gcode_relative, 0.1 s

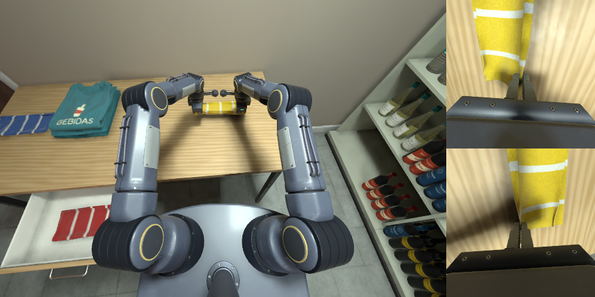R 688 -87 852, 17 0 -99, 99 1 17, 3. L 686 121 852, 17 0 -99, -99 -1 -17, 7. Base. Head 0 60. Camera 42 0 1592, 49 0 -87, 0 -100 0

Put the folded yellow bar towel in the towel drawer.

T1 G91 G1 X0.3 Y0.3 Z5.8 A0.0 B0.0 C0.0 S0.0
T2 G91 G1 X0.4 Y0.1 Z4.4 A0.0 B0.0 C0.0 S5.0
